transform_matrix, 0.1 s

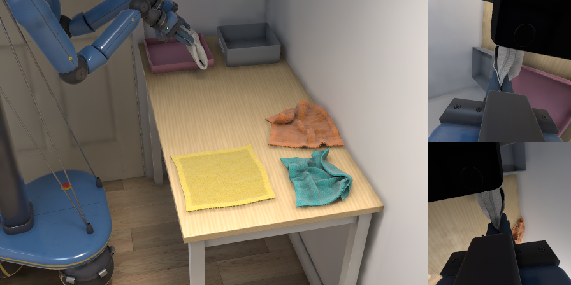R 619 -7 182, 76 -2 -66, 65 -9 75, 8. L 633 102 181, 73 -19 -66, -65 9 -75, 9. Base. Camera 169 -1802 1093, 23 77 -60, 96 -29 0
right matrix: 0.075 0.651 0.755 0.619 0.996 -0.087 -0.024 -0.007 0.050 0.754 -0.655 0.182; gripper: 0.008
left matrix: -0.203 -0.653 0.730 0.633 -0.977 0.089 -0.192 0.102 0.060 -0.752 -0.656 0.181; gripper: 0.009
base: 0.000 0.000 0.000

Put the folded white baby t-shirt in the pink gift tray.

right matrix: 0.075 0.650 0.757 0.617 0.996 -0.089 -0.022 -0.009 0.053 0.755 -0.654 0.183
left matrix: -0.204 -0.651 0.731 0.631 -0.977 0.092 -0.191 0.100 0.057 -0.754 -0.655 0.183; gripper: 0.008
base: 0.020 0.043 0.031
